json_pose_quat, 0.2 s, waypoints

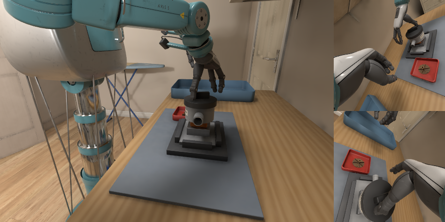R 478 -72 151, 0 -1 -100, 54 84 -1, 96, tips 12 -19 119, 21 108 123, 4 112 122. L 425 165 209, 9 -7 -99, -79 61 -11, 15, tips 16 -32 124, 21 -62 125, 4 -62 125. Base. Camera 488 -627 298, -22 91 -35, 97 23 -2
{"right": {"position": [0.478, -0.072, 0.151], "rotation": [0.000, 0.282, 0.959, -0.003], "gripper": 0.096, "thumb": [0.012, -0.019, 0.119], "index": [0.021, 0.108, 0.123], "middle": [0.004, 0.112, 0.122]}, "left": {"position": [0.425, 0.165, 0.209], "rotation": [0.026, -0.440, 0.896, -0.051], "gripper": 0.015, "thumb": [0.016, -0.032, 0.124], "index": [0.021, -0.062, 0.125], "middle": [0.004, -0.062, 0.125]}, "base": [0.000, 0.000, 0.000]}

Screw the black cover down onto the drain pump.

{"right": {"position": [0.468, -0.096, 0.152], "rotation": [0.000, 0.225, 0.974, -0.003], "thumb": [0.015, -0.019, 0.119], "index": [0.022, 0.112, 0.121]}, "left": {"position": [0.424, 0.165, 0.210], "gripper": 0.016, "thumb": [0.015, -0.032, 0.124], "index": [0.022, -0.062, 0.125], "middle": [0.004, -0.063, 0.125]}}
